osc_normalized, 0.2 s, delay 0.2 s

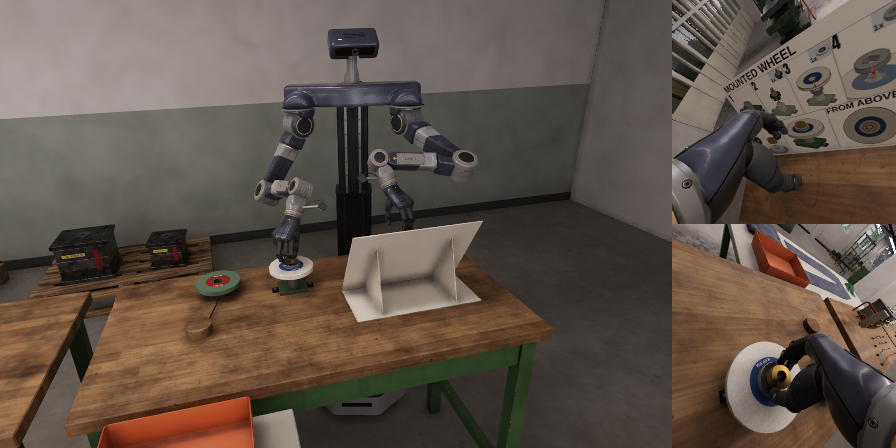R 481 -216 123, -1 0 -100, 90 -44 0, 35, tips 15 21 124, 24 72 125, 6 71 125, -10 42 56, -22 42 51. L 404 151 201, 0 0 -100, -76 -65 0, 66, tips 15 -6 124, 24 -87 125, 6 -87 125, -9 -40 66, -21 -39 59. Base. Camera 1797 12 782, -92 -5 -38, -4 100 -3

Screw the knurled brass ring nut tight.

[-0.003, 0.000, -0.004, 0.004, 0.002, 0.626, 0.18, 0.000, 0.000, 0.000, 0.000, 0.000, 0.000, 0.000, 0.000, 0.000, 0.000, -0.002, 0.007, 0.000, 0.000, 0.000, -0.001, -0.002, 0.001, 0.000, 0.000, 0.000, -0.37, 0.000, 0.000, 0.000, 0.000, 0.000, 0.000, 0.000, 0.000, 0.000, 0.000, 0.000, 0.000, 0.000, 0.000, 0.000, 0.000, 0.000, 0.000]
